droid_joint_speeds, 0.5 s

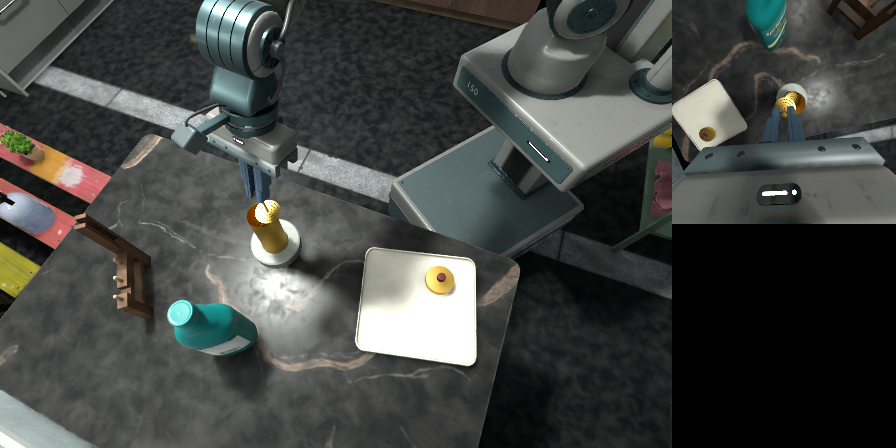R joints 39 51 66 84 132 -58 4, 687 16 235, 26 13 -96, 46 -89 0, 9. Torso joints 418. Camera 700 330 700, -16 -40 -90, -86 50 -7

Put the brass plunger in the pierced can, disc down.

[-0.02, 0.05, -0.03, -0.09, 0.00, -0.03, -0.02, 1.00, 0.000]
